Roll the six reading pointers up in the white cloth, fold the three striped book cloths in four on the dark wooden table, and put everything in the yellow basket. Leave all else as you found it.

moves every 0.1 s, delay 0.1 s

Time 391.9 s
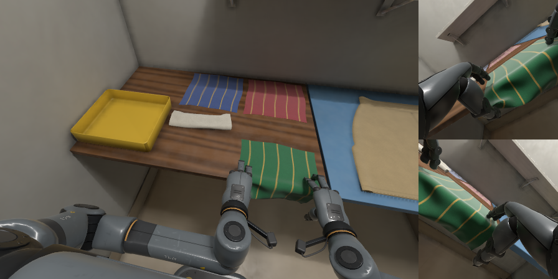C550 R575639309510586550516449584096t516487622i528599625m506607625r487540566e627561222 L524636320510584553484554417079t517501623i528405625m506405625r487459566e426614281 E511550

R501502500 L500503500t500502500i500498500m500498500
L501503500499500501500t500507500i501493500m500493500
Ri499492501 L501503499499500501500t500503500i500498500m500498500
Ri499493501 L501502500499500500500t500507499i500496500m500493500
L500503500499500500500t500503500i500498500m500497500
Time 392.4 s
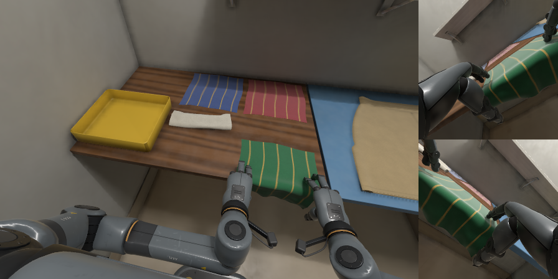C550 R575639310510586550516449584096t516487622i528598625m506607625r487540566e627561222 L524638319510585551484552416092t516507623i529399625m506399625r487459566e426614281 E511550

L500503500499500500500t501505499i501495499m500494500
L501503500499500500500
L501503500498500500500
Ri499493502 L501503500t500501500
hold
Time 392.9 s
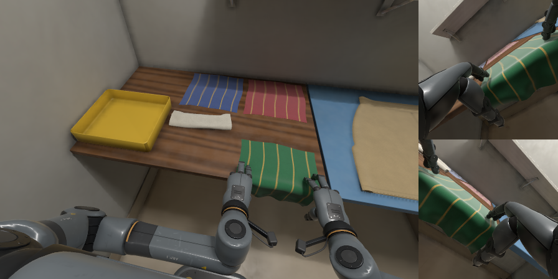C550 R575639310510586550516449584096t516487622i528598625m506607625r487540566e627561222 L525639319510587549484550415096t517513622i529395624m506393625r487459566e426614280 E511550

hold
Ri499493501
Ri499494501
Ri499495501
L500501500
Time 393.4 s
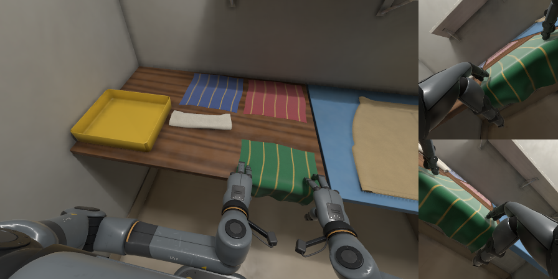C550 R575639310510586550516449584096t516487622i528598626m506607625r487540566e627561222 L525640319510587549484550415096t517513622i529395624m506393625r487459566e426614280 E511550

R501502500i500496501 L500502500
R501502500 L500504501
L500504501
Ri500497500 L500503500
L500503500
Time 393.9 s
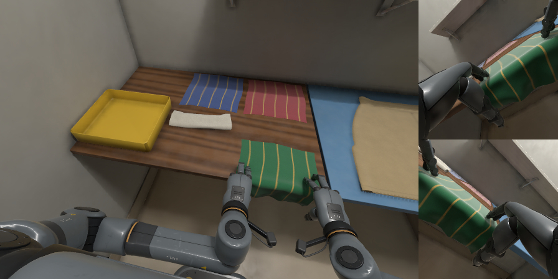C550 R575639309510586550516449585096t516487622i528598626m506607625r487540566e627560222 L525641319510587549484550415096t517513622i529395624m506393625r487459566e426614280 E511550

Ri500498500 L500503500
L500503500
R500502500i500497501
Ri500496501 L500503501
Ri500495501 Lm500502501
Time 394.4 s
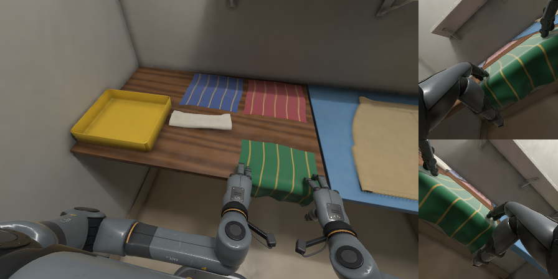C550 R575639309510586550516449585096t516487622i528600625m506607625r487540566e627561222 L525642319510586550484551415096t517513622i529394623m506391624r487459566e426614280 E511550

Lm500503501
R501503501i499494501
L500503501m500504501
R501502500
Ri499493502
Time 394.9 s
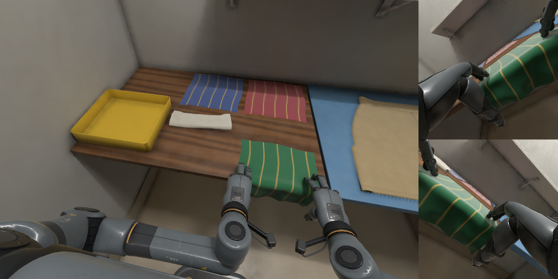C550 R575639310510586550516449584096t516487622i528599625m506607625r487540566e627561222 L525642319510586550484551415096t517513622i529394623m506391624r487459566e426614280 E511550

Lm500505501
Ri499492502
hold
Lm500506501
Ri499493501 L500504500
Ri499494501
L500503500
Lm500507501
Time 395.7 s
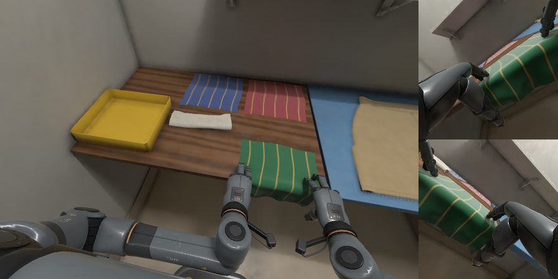C550 R575639310510586550516449584096t516487622i528598625m506607625r487540566e627561222 L525642319510586550484551415096t517513622i529394623m506391624r487459566e426614280 E511550

hold
Lm500507502
Lm500507502
R501502501 L500503501
R501502502 L500504502
R502503505 L501504505m500508502
R502503508i500495501 L501503507
R503503510 L502504509
R503503511 L502504510
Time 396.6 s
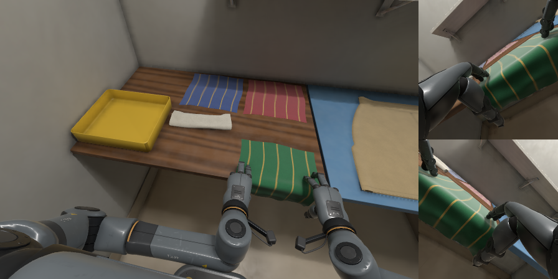C550 R576639312510586550516449584096t516487622i528597626m506607625r487540566e627561223 L525641321510586550484551416096t517513622i529394624m506394625r487459566e427614281 E511550

R503503511i500496501 L502504510m500505501
R503503511 L501504510
R503503511 L501504510m500504501
R503502511i500497501 L501504510m500503501
R502502511 L502504510
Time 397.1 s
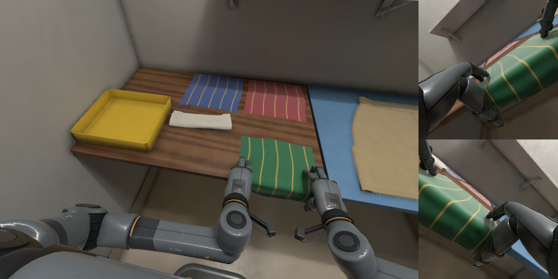C550 R577639317510586550516449584096t516487622i528597626m506607625r487540566e627563225 L526641326510586550484551416096t517513622i529394624m506395625r487459566e427614282 E511550

R502503511i500497500 L502504509m500502502
R502503510i500498500 L501504508
R502503507 L501504506m500502501
R502502504i500499500 L500503504
L500503503
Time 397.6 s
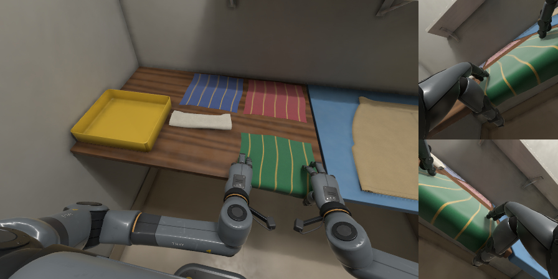C550 R577639321510586550516449585096t516487622i528598625m506607625r487540566e627564226 L527641329510586550484551416096t517513622i529394624m506393625r487459566e428613283 E511550

hold
Ri500497501
hold
hold
Ri500496501
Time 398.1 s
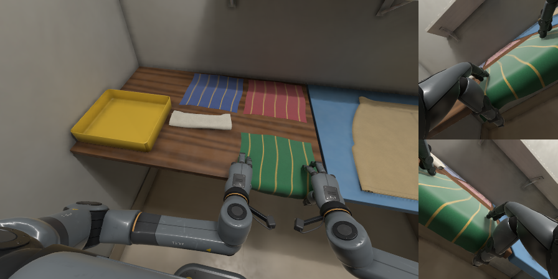C550 R577639321510586550516449585096t516487622i528598625m506607625r487540566e627564226 L526641329510586550484551415096t517513622i529394624m506393625r487459566e428613283 E511550

hold
hold
hold
R500499501i500497500 L500500501
R500497501 L500498500
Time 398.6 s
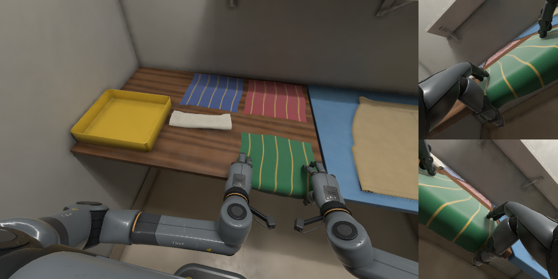C550 R577639321510586550516449585096t516487622i528598626m506607625r487540566e627564226 L526641329510586550484551415096t517513622i529394624m506393625r487459566e428613283 E511550

R500496499i500498500 L500496499
R499496496i500502500 L499496496m500502500
R498497492i501509499 L498496493m500499500
R498497490i501509498 L498497492m500498499
R498499489i501507498 L498498491m500497499
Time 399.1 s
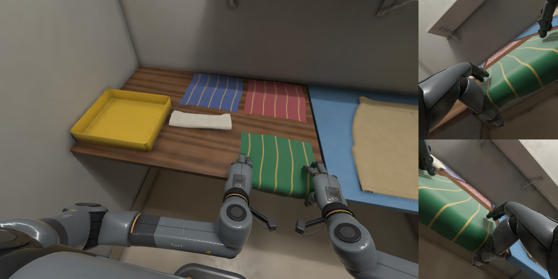C550 R577637319510586549516450585096t516487622i529601625m506607625r487540566e627562225 L526639327510587549484550415096t517513622i529394624m506395625r487459566e427614282 E511550

R498500489 L498499489
R497501489 L498501489
R497501489i500501500 L498502490
R498502490 L498502492
R499503492 L499502494e500500500
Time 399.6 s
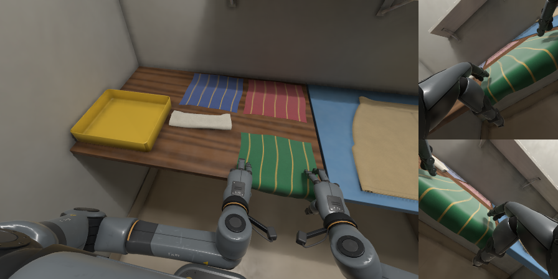C550 R576637313510586549516450585096t516487622i529606623m506607625r487540566e627560222 L525640321510587549484550415096t517513622i529394624m506393624r487459566e426615279 E511550

R499505496 L500504496e501499501
R500506498 L500505498
R500504500
hold
hold
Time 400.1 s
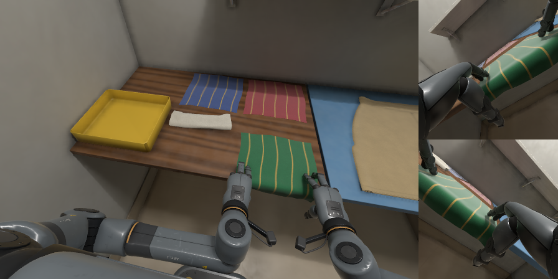C550 R575640311510586549516450585096t516487622i529606623m506607625r487540566e627561222 L525641320510587549484550415096t517513622i529394624m506393624r487459566e426615279 E511550

R500500500
hold
L500501500
R500501500 L500502500
R500502500 L500503500m500501501
R500502500 L500504500
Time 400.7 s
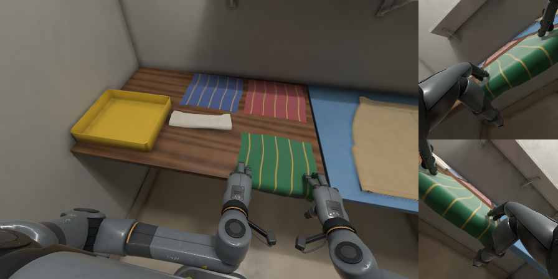C550 R575640311510586549516450585096t516487622i529606623m506607625r487540566e627562222 L525641320510587549484550415096t517513622i529394624m506392624r487459566e426615279 E511550

R500502500
R500503500 Lm500503501
L500503501m500504501
R500503501
L500503501m500505501
